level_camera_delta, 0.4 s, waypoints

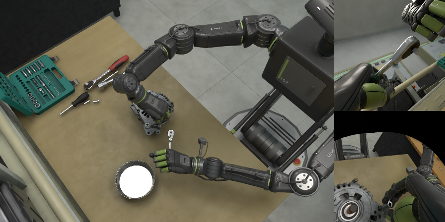R -41 1068 557, -1 100 0, 96 1 -28, 3, tips 15 38 123, 24 56 125, 6 56 124, -11 43 56, -22 42 51. L -66 1055 372, -94 34 -4, 34 94 -7, 0, tips 26 -67 106, 21 -44 62, 5 -40 64, -10 -36 59, -18 -33 50. Camera 1968, -1 88 47, 100 1 0

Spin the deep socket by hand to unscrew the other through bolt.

R499499501499554501512t500493500i500508500m500508500r500499501l501499500 L500500500500500500500t501483485i499505499m500500499r499498498l502497499
